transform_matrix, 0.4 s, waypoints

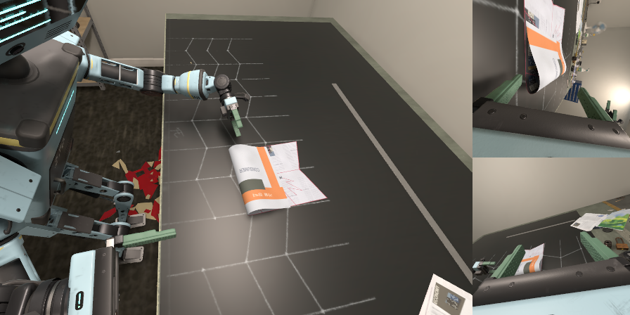R 447 -447 378, 98 11 -14, 10 -99 -7, 110. L 674 94 91, 20 -90 -40, -12 -42 90, 110. Camera 499 -500 738, 17 57 -81, 98 -17 9
right matrix: 0.148 0.101 0.984 0.447 -0.057 -0.992 0.110 -0.447 0.987 -0.072 -0.141 0.378; gripper: 0.110
left matrix: 0.972 -0.117 0.204 0.674 0.137 -0.423 -0.896 0.094 0.191 0.898 -0.395 0.091; gripper: 0.110

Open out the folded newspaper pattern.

right matrix: 0.148 0.101 0.984 0.448 -0.057 -0.992 0.110 -0.447 0.987 -0.073 -0.141 0.378
left matrix: 0.972 -0.116 0.204 0.690 0.137 -0.423 -0.895 0.037 0.190 0.898 -0.396 0.082
